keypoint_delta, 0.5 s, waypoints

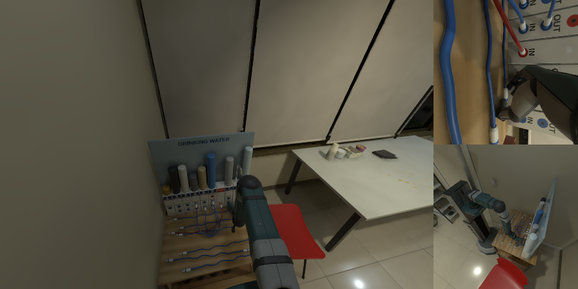R 137 974 638, 45 77 46, -66 -6 75, 14, tips 17 26 106, 17 67 108, 7 43 74. Camera 1775, 0 54 84, 100 0 0

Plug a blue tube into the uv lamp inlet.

R500502500496500506505501496t502504501i501495500m500500500
